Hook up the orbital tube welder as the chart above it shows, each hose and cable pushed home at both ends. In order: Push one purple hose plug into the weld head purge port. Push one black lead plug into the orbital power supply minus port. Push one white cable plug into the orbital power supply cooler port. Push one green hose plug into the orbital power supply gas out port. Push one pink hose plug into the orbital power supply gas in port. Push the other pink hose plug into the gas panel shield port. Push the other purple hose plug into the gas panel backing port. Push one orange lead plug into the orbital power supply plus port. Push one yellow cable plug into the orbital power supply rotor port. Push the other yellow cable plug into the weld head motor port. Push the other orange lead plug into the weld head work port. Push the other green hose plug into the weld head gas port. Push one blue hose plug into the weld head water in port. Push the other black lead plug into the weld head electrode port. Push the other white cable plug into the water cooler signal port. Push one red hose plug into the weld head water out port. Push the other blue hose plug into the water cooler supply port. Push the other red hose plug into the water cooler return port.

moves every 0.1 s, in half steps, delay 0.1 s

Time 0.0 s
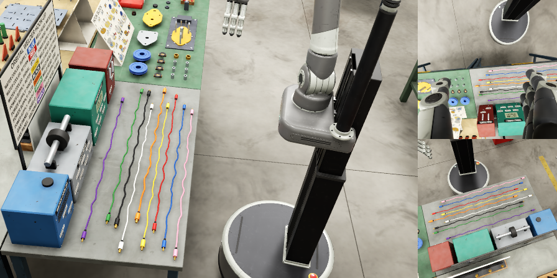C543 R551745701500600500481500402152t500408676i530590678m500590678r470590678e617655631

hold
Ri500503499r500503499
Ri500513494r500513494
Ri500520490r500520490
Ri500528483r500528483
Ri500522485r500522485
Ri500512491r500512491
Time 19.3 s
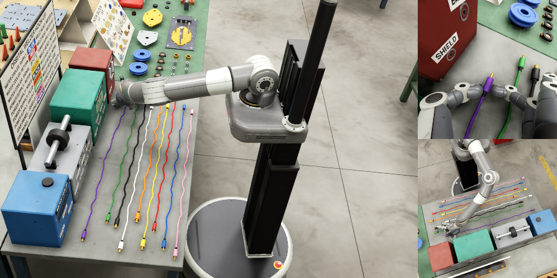C543 R431875712489575565594486532015t500479655i530615665m500518660r470621660e476766594

Rt500502503i500511491m500496500r500504497
Rt500503503
Rt500503503m500496501
Rt500498502m500499500
R504508500t500501500i500499500m500495497r500500499
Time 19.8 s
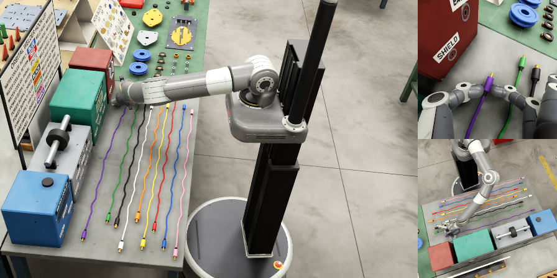C543 R431874711488575565594486532011t500481656i530624658m500516660r470623659e476766594

Ri500498502m500494497r500499501
Rt500502500i500496504r500499501
Ri500495504
Ri500497502m500497499r500499500
Ri500499501r500499501
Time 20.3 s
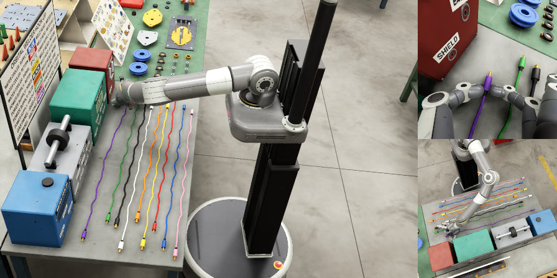C543 R431875711489575565594486532009t500481656i530620661m500514659r470622660e476766594

Rt500502500i500499501
Rm500496499r500496503
Ri500499500r500499501
Ri500499500
Rt500503500i500499501m500496498r500498501
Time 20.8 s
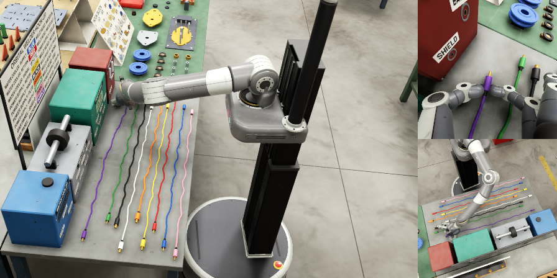C543 R431874711489575565594486532009t500481656i530618663m500514660r470620661e476766594

Ri500498502m500495498r500499501
Rt500504499i500497502m500494497r500499501
Ri500497502m500493497r500496503
Rt500505498i500498501m500492496r500498502
Ri500498501m500491496
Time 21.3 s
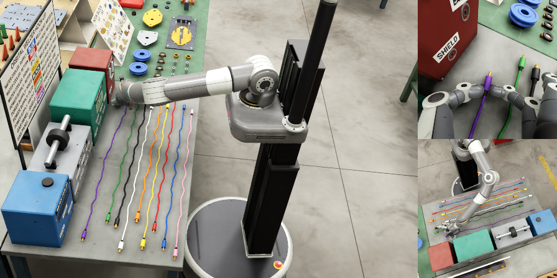C543 R431874711489575565594486532009t500482656i530614665m500514660r470620661e476766594

Rt500506498i500498502r500496503
Ri500498502m500490495r500497502
hold
Rt500507498i500498501m500488494r500495504
Rt500508497m500487493r500493505
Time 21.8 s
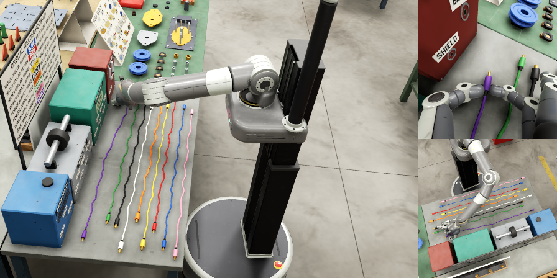C543 R431874711489575566594486532008t500482656i530612667m500514660r470619662e476767594

Ri500498501m500486493
Rt500508496i500497502m500486492
Rt500509496m500485492r500492505
hold
Rt500510495i500498501m500484490r500492505
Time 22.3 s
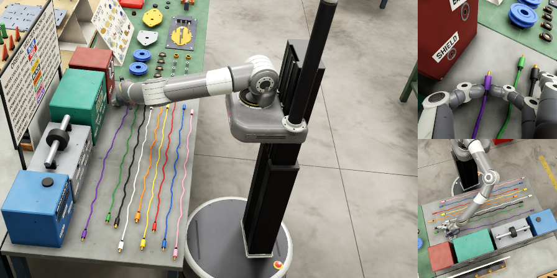C543 R431874711489575566594485532008t500482656i530609669m500514660r470617663e476767594

hold
Ri500497501m500482489
hold
Rt500511494i500498502m500481488
hold
Rt500512493i500497502m500479487r500493505
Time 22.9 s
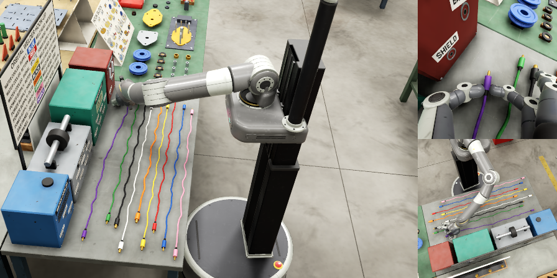C543 R431874711490575566594485532008t500482656i530605671m500514660r470615664e476767594

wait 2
Rt500513493i500498501m500478486r500492505
Rt500514493i500498501m500477485
hold
Rt500515492i500497501m500476484r500492505
Rt500515491i500497501m500475482
hold
Rt500516491i500498501m500473482r500492505
Ri500513493r500512490
